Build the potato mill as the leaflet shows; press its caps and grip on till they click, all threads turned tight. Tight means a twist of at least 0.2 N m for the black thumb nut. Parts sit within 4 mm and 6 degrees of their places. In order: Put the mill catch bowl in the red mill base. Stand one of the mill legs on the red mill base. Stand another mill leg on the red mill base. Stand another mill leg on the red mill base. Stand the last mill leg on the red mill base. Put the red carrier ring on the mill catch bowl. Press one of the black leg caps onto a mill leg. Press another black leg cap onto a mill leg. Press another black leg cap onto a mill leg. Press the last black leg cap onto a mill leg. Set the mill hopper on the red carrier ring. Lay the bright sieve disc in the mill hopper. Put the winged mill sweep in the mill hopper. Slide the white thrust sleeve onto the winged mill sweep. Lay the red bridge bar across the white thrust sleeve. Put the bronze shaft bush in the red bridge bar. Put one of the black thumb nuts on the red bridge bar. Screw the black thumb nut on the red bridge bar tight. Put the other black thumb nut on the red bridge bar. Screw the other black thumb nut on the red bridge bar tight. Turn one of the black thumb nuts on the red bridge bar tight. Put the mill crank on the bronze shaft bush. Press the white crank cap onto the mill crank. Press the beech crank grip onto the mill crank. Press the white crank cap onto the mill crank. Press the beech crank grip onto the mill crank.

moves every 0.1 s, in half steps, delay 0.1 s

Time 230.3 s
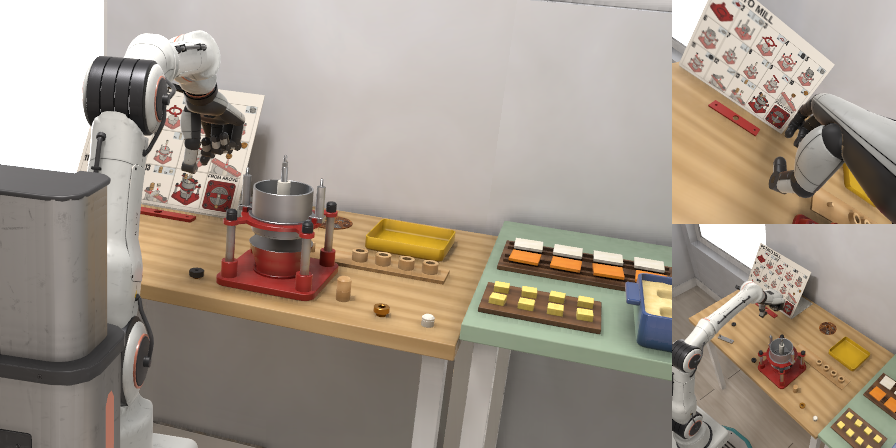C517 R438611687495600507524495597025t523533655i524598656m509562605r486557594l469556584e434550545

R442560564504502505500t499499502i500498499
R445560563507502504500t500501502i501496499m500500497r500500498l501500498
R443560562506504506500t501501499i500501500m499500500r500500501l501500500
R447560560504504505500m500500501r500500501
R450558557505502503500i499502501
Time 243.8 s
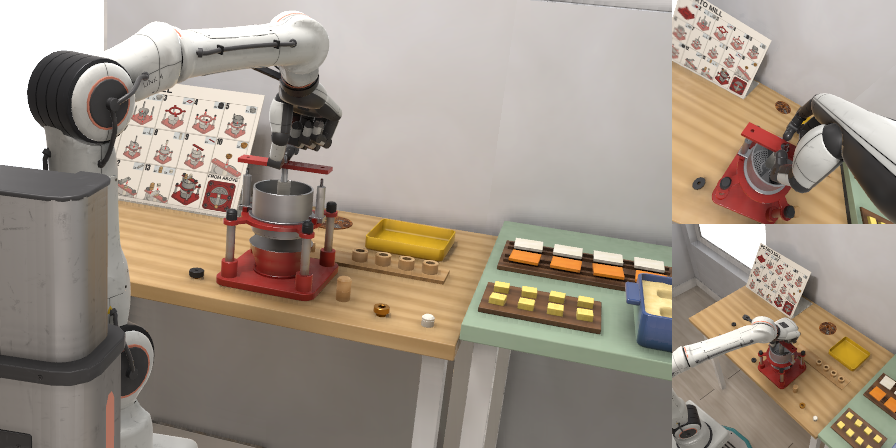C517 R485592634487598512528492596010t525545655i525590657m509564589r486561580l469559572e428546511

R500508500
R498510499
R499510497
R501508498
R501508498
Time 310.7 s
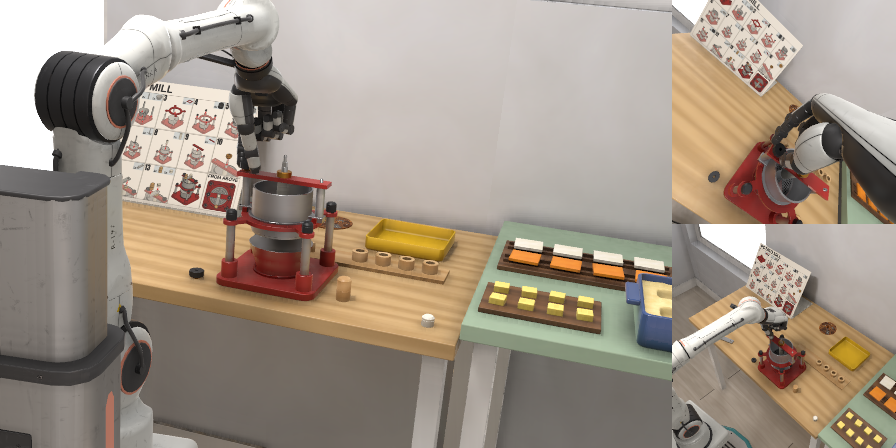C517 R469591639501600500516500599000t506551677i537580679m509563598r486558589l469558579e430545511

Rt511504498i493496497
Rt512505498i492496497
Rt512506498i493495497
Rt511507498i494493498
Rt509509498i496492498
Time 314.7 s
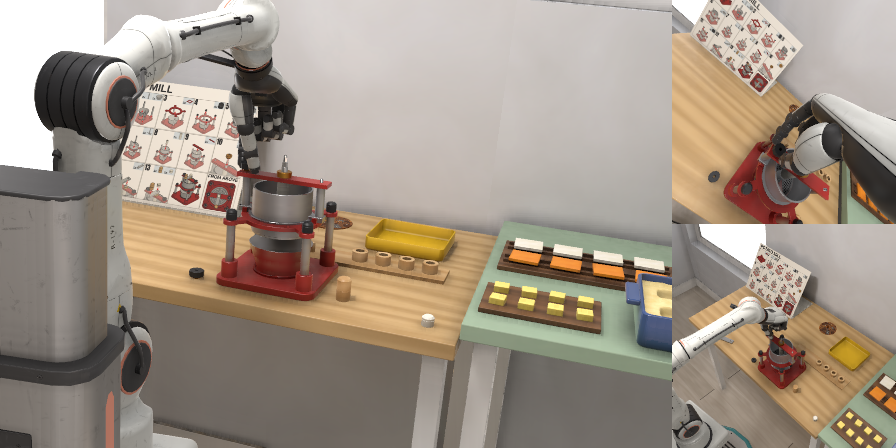C517 R469591639501600500516500599001t507550676i536581678m509563598r486558589l469558579e430545511

Rt513505498i493495497
Rt512506498i493494497
Rt510508497i494493497
Rt508509498
Rt503498500i498502500
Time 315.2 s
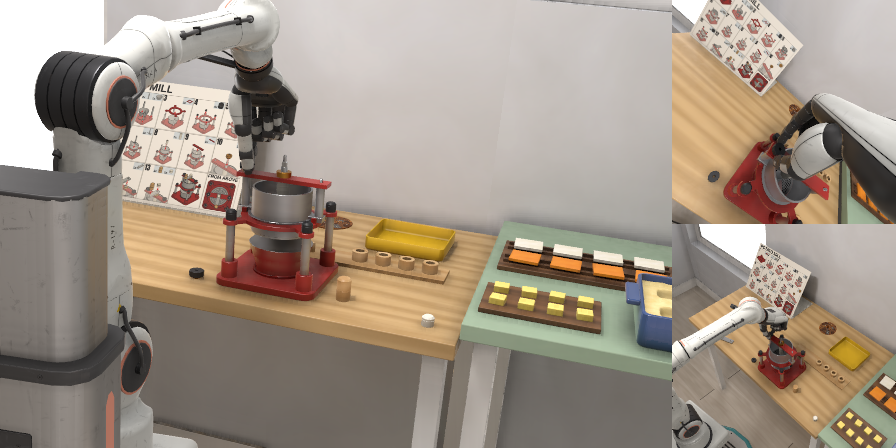C517 R469592639501600500516500599009t518544677i524586678m509563598r486558589l469558579e430545511

Rt502496500i500505500
Rt499496500i501504500
Rt493499500i507502500
Rt486503500i513497500
Rt484508500i516493500
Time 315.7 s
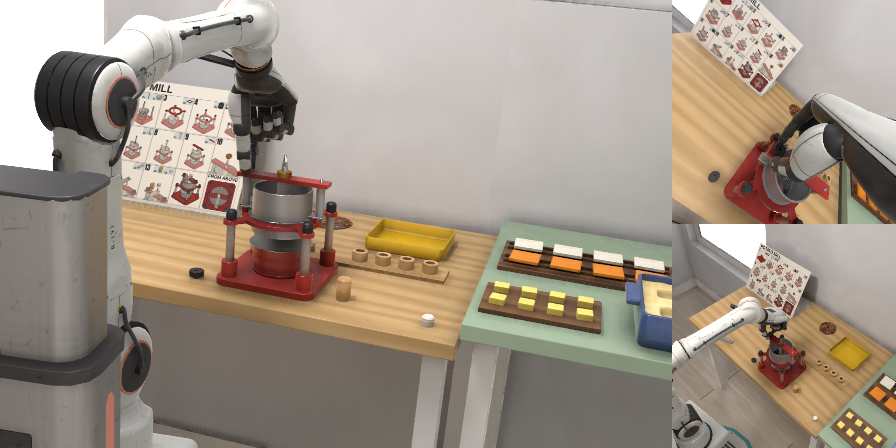C517 R469591639501600500516500599016t519540677i525591678m509563598r486558589l469558579e430545511

Rt488509500i511491500
Rt496509499i503492499
Rt504509499i497491498
Rt508509499i495491498
Rt508505500i495494499
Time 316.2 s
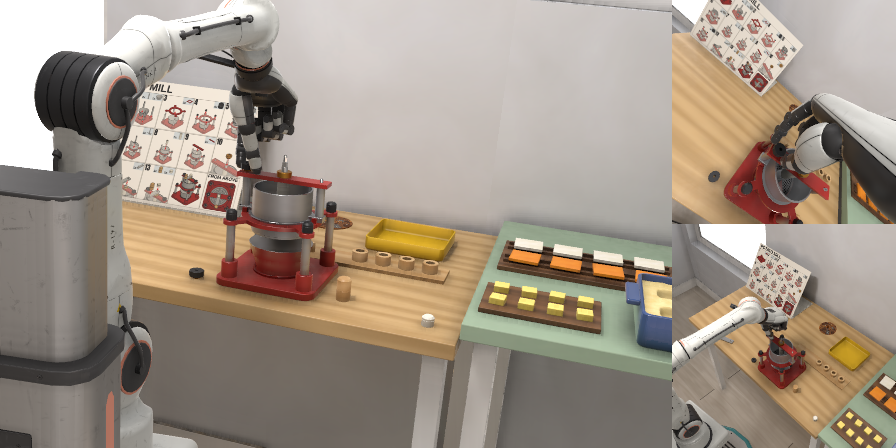C517 R469591639501600500516500599000t504552676i539580678m509563598r486558589l469558579e430545511

Rt508504500
Rt509504499i495495498
Rt510503499i494495498
Rt511504498i493496497
Rt512504498i493495497
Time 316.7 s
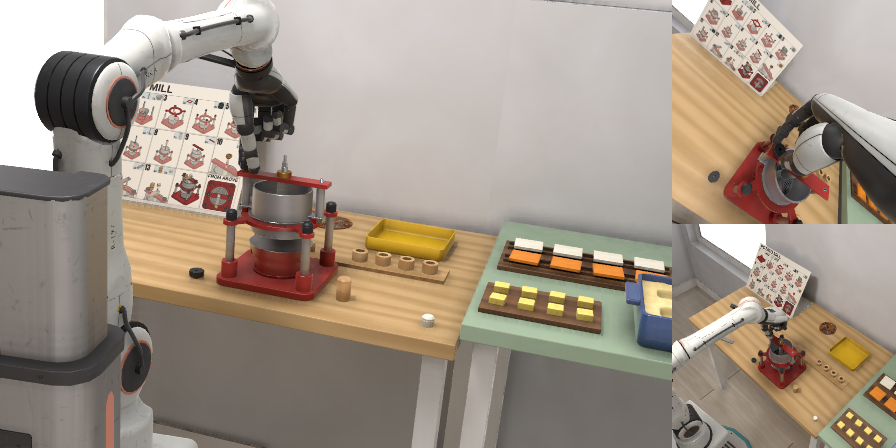C517 R469591639501600500516500599002t507549676i535582679m509563598r486558589l469558579e430545511

Rt512506498i493494497
Rt511507498i494493498
Rt509509498i495493498
Rt504500500i497501500
Rt502497500i499504500
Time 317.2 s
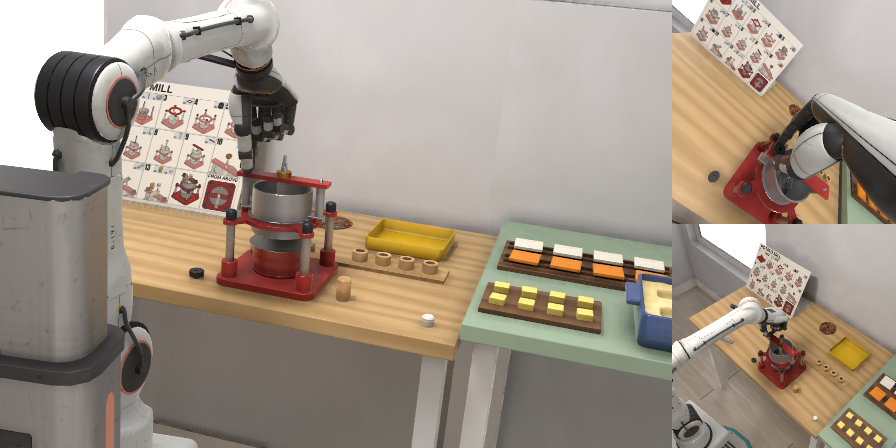C517 R469591639501600500516500599010t519544677i523587679m509563598r486558589l469558579e430545511

Rt501496500i500505500
Rt496497499i504503499
Rt489501500i511499500
Rt484506500i516494500
Rt485509500i514492500
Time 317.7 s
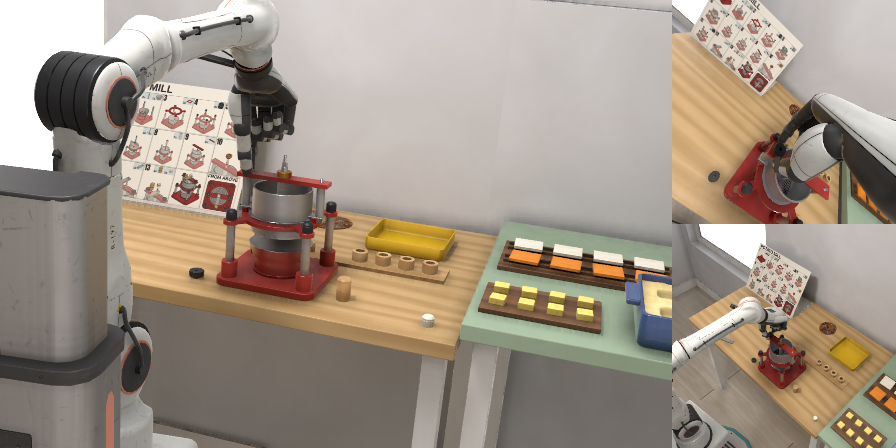C517 R469591639501600500516500599015t516540676i527591678m509563598r486558589l469558579e430545511

Rt493509499i507492499
Rt501509499i499492499
Rt507509499i495491498
Rt508506500i495493499
Rt508504500
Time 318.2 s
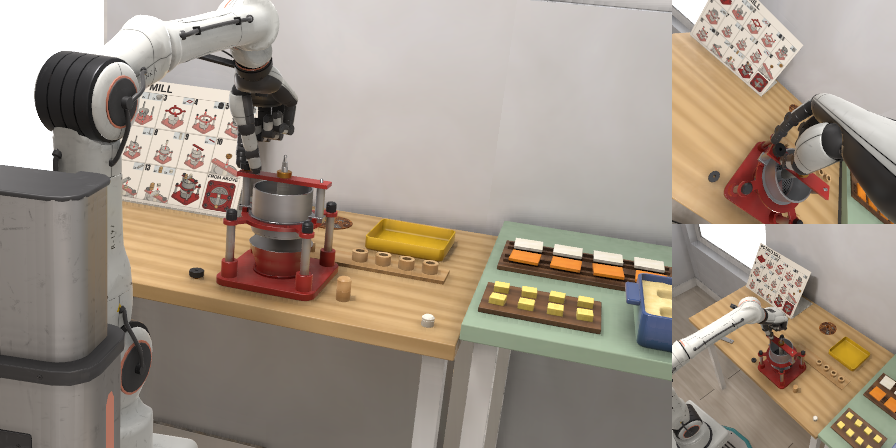C517 R469591639501600500516500599000t504552676i539580678m509563598r486558589l469558579e430545511

Rt508504500i495495498
Rt509504499i495495497
Rt510504498i493496497
Rt511504498i493495497
Rt512505498i493495498
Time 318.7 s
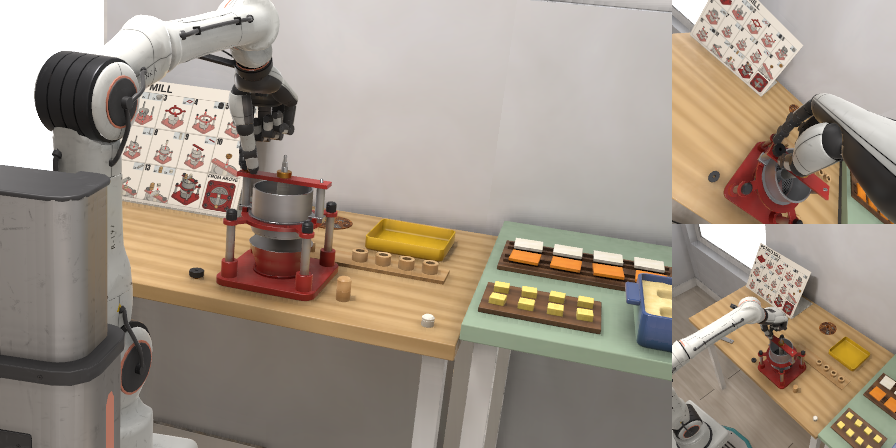C517 R469591639501600500516500599004t509549677i534583678m509563598r486558589l469558579e430545511

Rt511507498i493494498
Rt510508498i494493498
Rt505500500i496501500
Rt503498500i498503500
Rt502496500i500505500
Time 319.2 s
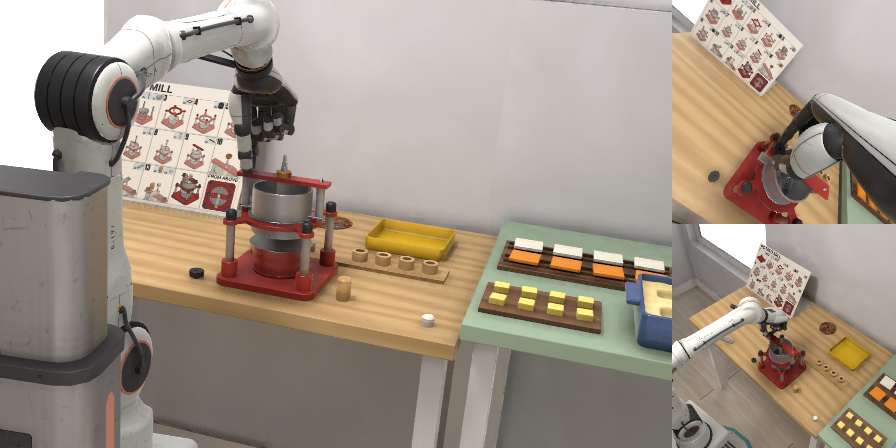C517 R469591639501600500516500599010t520544677i522587679m509563598r486558589l469558579e430545511

Rt499497499i502503499
Rt492499500i509501500
Rt485504500i514496500
Rt483508500i515492500
Rt489510500i509491500
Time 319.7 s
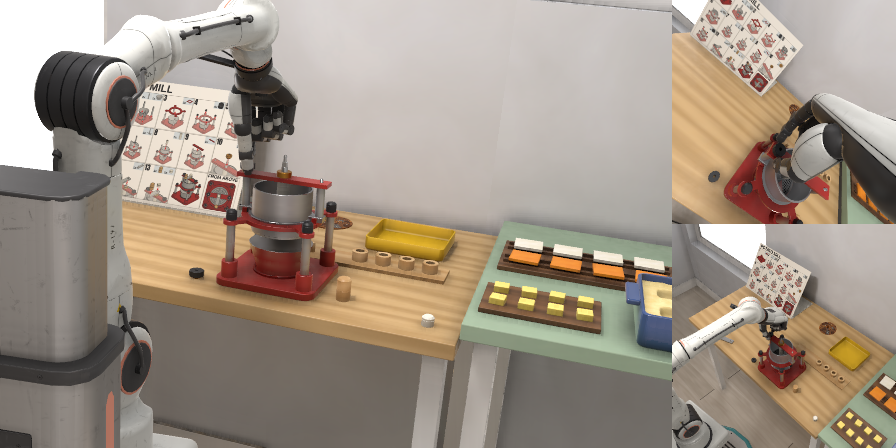C517 R469591639501600500516500599014t513541677i531590678m509563598r486558589l469558579e430545511

Rt498509499i502492499
Rt505510499i496491498
Rt508509499i495491498
Rt508504500i496494499
Ri496495498
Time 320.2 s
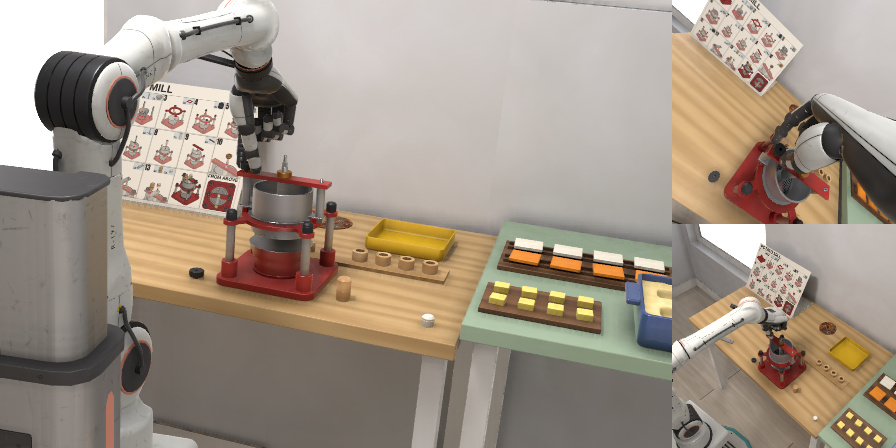C517 R469591639501600500516500599000t504553676i538580678m509563598r486558589l469558579e430545511

Rt509503499i495496497
Rt510503499i494496498
Rt511503498i493496497
Rt512504498i493495497
Rt512506498i493494497
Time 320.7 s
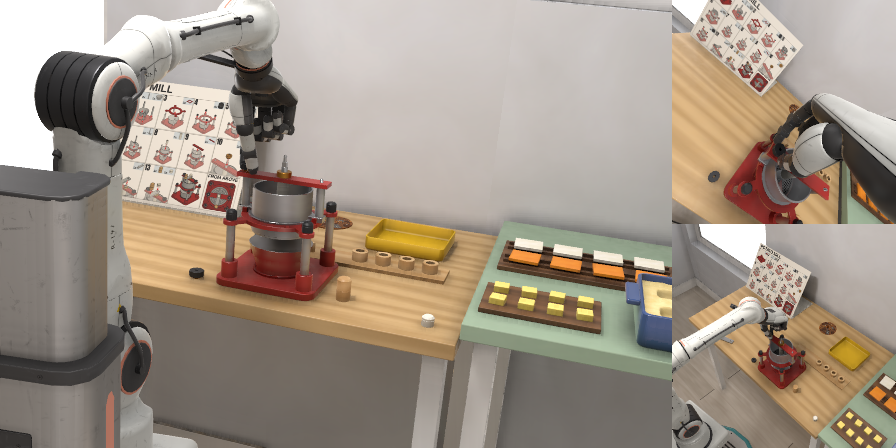C517 R469591639501600500516500599005t510548676i532584679m509563598r486558589l469558579e430545511

Rt511507498i494493498
Rt509509498i495492498
Rt504499500i497502500
Rt502496500i499505500
Rt500496500i501505500
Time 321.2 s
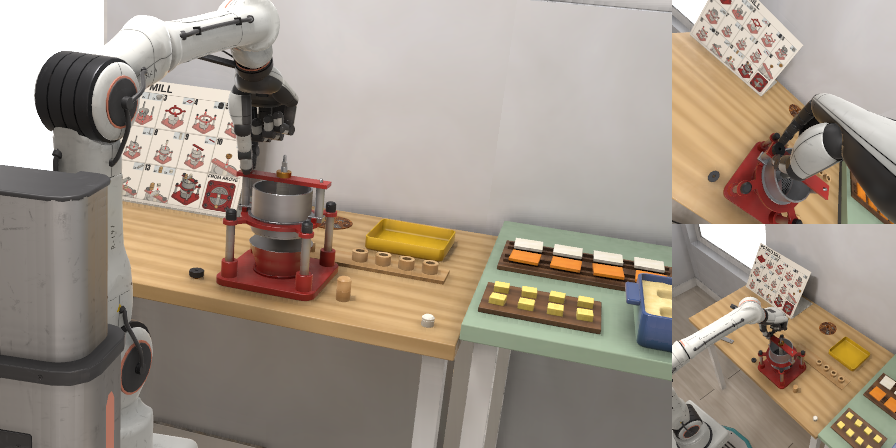C517 R469592639501600500516500599010t520544677i522587678m509563598r486558589l469558579e430545511

Rt495498500i506502500
Rt487502500i512498500
Rt484507500i516493500
Rt486509500i513492500
Rt495509499i505492499
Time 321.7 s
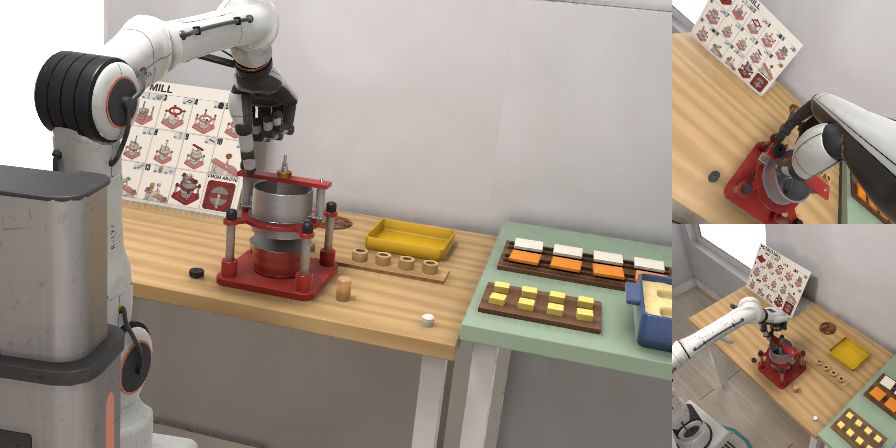C517 R469591639501600500516500599009t506544677i538587679m509563598r486558589l469558579e430545511

Rt503509499i498491499
Rt507510499i494490498
Rt508505500i495493499
Ri496495498
Rt509504500i496495498
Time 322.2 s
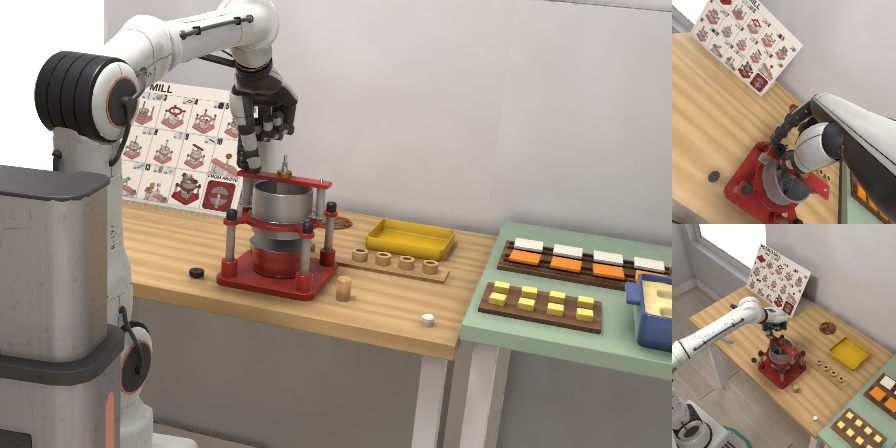C517 R469591639501600500516500599000t505552677i537580679m509563598r486558589l469558579e430545511

Rt509503499i494496497
Rt511503498i493496497
Rt512504498i492496497
Rt512505498i493494498
Rt512507498i494493498
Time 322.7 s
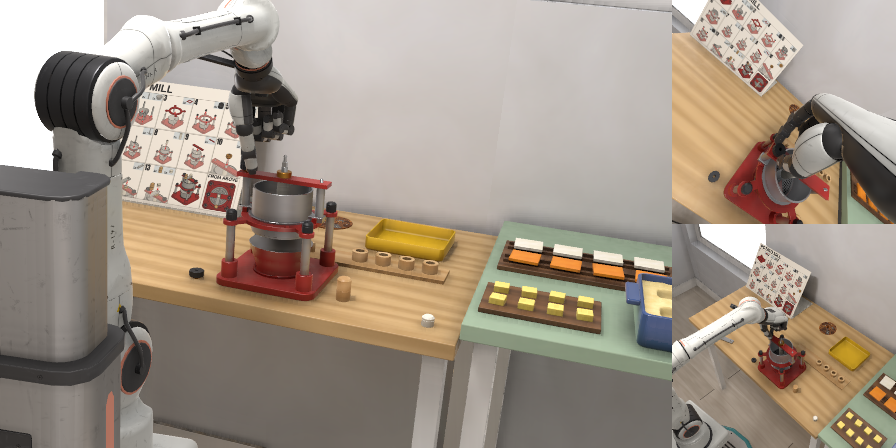C517 R469592639501600500516500599006t511547676i530585678m509563598r486558589l469558579e430546511

Rt510508498i496492498
Rt505500500i497501500
Rt502497500i498503500
Rt501496499i499505499
Rt497497499i503503499
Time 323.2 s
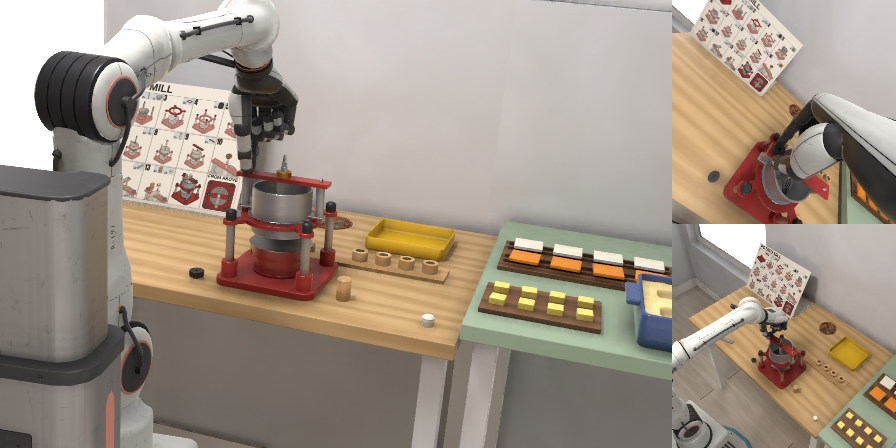C517 R469591639501600500516500599012t520543677i522588679m509563598r486558589l469558579e430545511

Rt490500500i510500500
Rt484505500i515495500
Rt485509500i515492500
R501500498t491509500i508492500
Rt500509500i501492499
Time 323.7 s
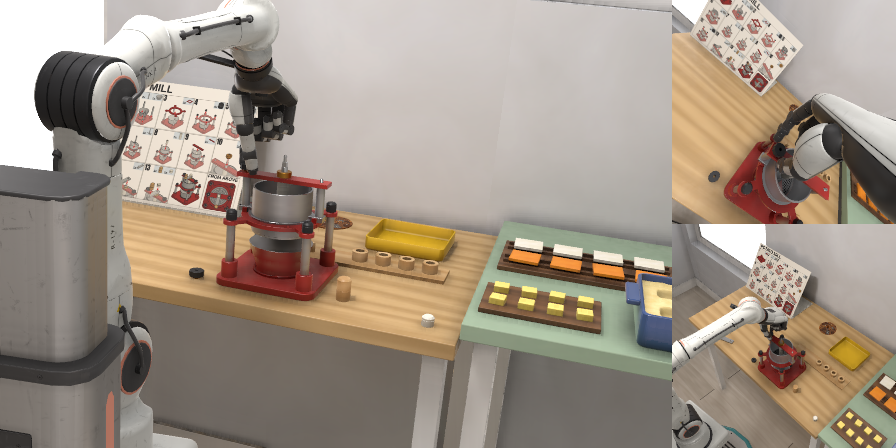C517 R469591639501600500516500599009t505545676i538586678m509563598r486558589l469558579e430545511

Rt506510499i495491498
Rt508509499i495491498
Rt508504500i496494499
Rt508503500i495495498
Rt509503499i494495497
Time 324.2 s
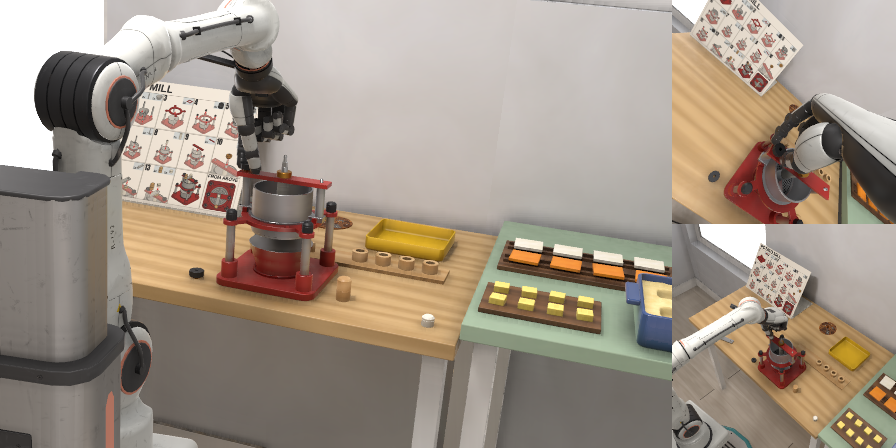C517 R469592639501600500516500599000t505552676i538580679m509563598r486558589l469558579e430545511

Rt510503498i493496497
Rt511504498i493495497
Rt512505498i493495497
Rt512506498i494494498
Rt511508498i495493498
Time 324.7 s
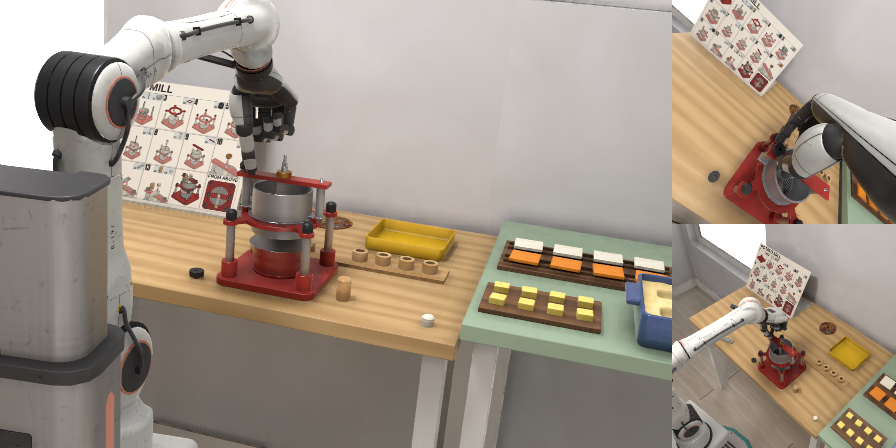C517 R469592639501600500516500599007t513546676i529585678m509563598r486558589l469558579e430546511

Ri497492498
Rt503498500i498502500
Rt501495500i499504500
Rt499496500i501504500
Rt493499500i507502500
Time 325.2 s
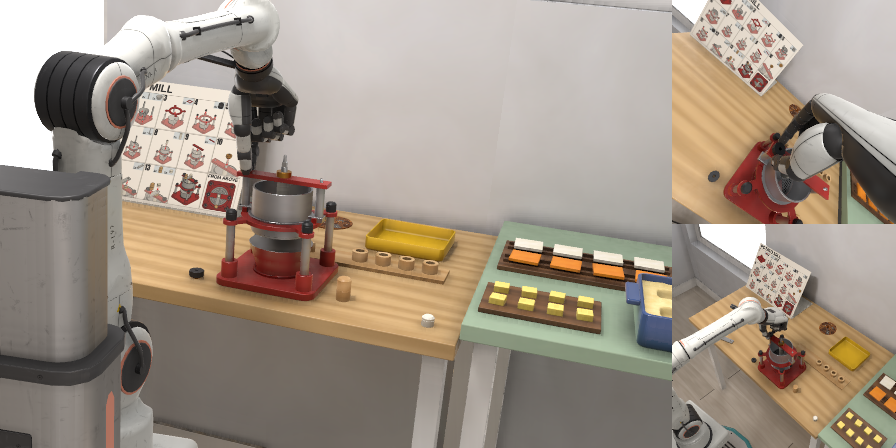C517 R469592639501600500516500599013t521542677i522589678m509563598r486558589l469558579e430545511

R500500500t486503500i513497500
Rt483508500i515493500
Rt488509500i511491500
Rt497509499i504492499
Rt504509499i497491498
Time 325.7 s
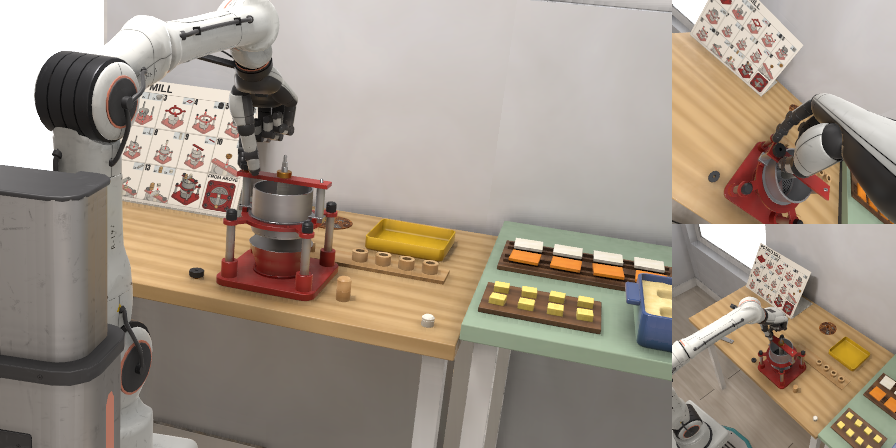C517 R469592639501600500516500599006t503547677i540584679m509563598r486558589l469558579e430545511

Rt508509499i495491498
Rt508505500i495494499
Rt508504500
Rt509504500i495495498
Rt510504499i494495497
